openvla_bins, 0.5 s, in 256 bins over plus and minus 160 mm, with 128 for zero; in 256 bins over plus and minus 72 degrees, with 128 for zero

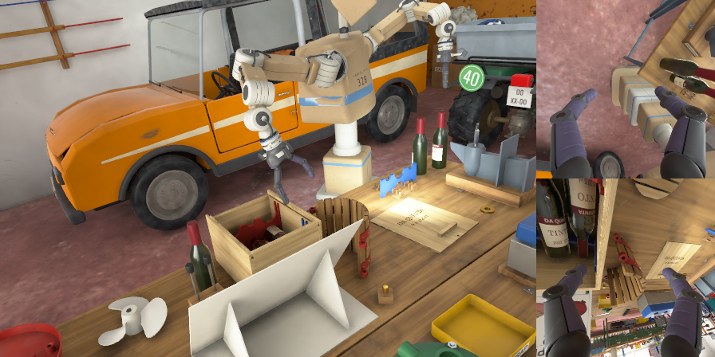R 91 23 1128, 51 80 31, 63 -59 50, 112, tips 0 -65 146, 0 64 147. L 796 -423 1696, 10 97 22, -38 25 -89, 86, tips 0 52 146, 0 -51 147. Base. Camera 730, -14 -90 -42

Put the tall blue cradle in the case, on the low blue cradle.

234 95 126 118 121 95 226 128 128 128 128 128 128 128 128 128 128 128 128 174 128 128 128 128 128 128 128 128 128
